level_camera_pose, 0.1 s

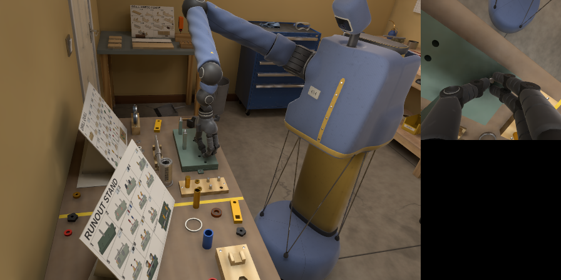R 46 789 1144, 8 100 -4, 69 -8 -72, 1, tips 0 -13 176, 15 13 179, -15 8 177. Base. Camera 845, 4 53 84, 100 -8 0
R511697536508600496569492428001t500500500i500500500m500500500 B500500500

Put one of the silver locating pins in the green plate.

R511697536508600496569492428000t500501500i500500501
